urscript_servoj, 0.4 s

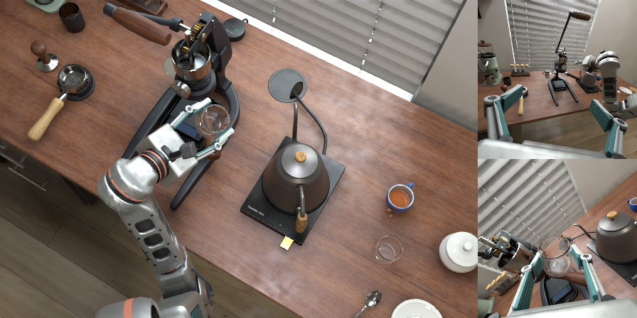R joints 23 8 -3 137 6 -133 -81, 524 -479 248, 55 -72 -43, -83 -41 -37, 65. L joints 55 44 -42 138 -133 60 -3, 480 19 338, 41 -86 -30, -91 -40 -7, 144. Torso joints 243. Camera -24 -424 1349, 38 -7 -92, -24 -97 -2
servoj([0.4026, 0.1388, -0.0575, 2.3928, 0.1133, -2.3129, -1.4148]) # right
rq_move(140) # right
servoj([0.9543, 0.7605, -0.7381, 2.4141, -2.3224, 1.0523, -0.0558]) # left
rq_move(0) # left
set_torso([0.243])

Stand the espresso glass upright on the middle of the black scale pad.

servoj([0.3744, 0.1061, -0.3717, 2.1849, -0.0866, -2.3198, -1.3470]) # right
rq_move(150) # right
servoj([0.9534, 0.7606, -0.7378, 2.4141, -2.3220, 1.0511, -0.0561]) # left
